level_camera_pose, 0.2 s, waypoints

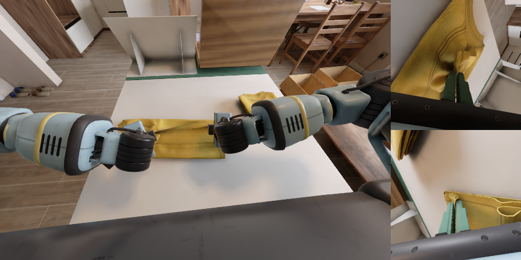R 87 418 319, 0 72 69, 0 69 -72, 5. L -193 398 260, -32 70 64, -32 -72 62, 4. Base. Head -6 54. Camera 1243, 0 81 58, 100 0 0
R522605330500572569500569428005 L452599315468570564468428562004 B500500500 E500500

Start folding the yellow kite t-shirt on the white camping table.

R522604329500573569500569427016 L452599315468570564468428562016
